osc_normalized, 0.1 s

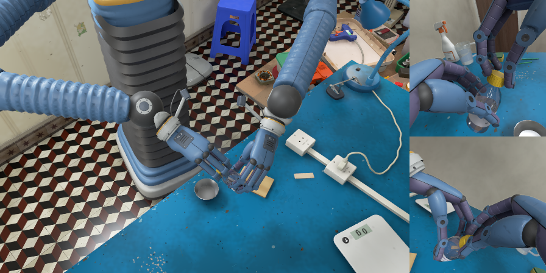R 831 -84 192, 32 45 -83, 90 14 42, 21, tips 15 23 145, 23 58 142, 6 61 142, -10 53 137. L 848 -49 142, -9 -55 -83, -85 47 -23, 41, tips 15 -16 145, 22 -73 143, 5 -71 142, -11 -65 138. Camera 1230 -343 916, -54 29 -79, 47 88 0

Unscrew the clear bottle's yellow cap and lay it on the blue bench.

[0.001, -0.003, 0.004, -0.017, -0.028, 0.038, 0.89, 0.000, 0.000, 0.000, 0.000, 0.000, 0.000, 0.000, 0.000, 0.000, 0.000, 0.000, 0.000, 0.000, 0.000, 0.000, 0.007, 0.011, -0.015, 0.55, -0.001, -0.008, -0.001, 0.000, 0.000, 0.000, 0.000, 0.000, 0.000, 0.000, -0.006, 0.000]
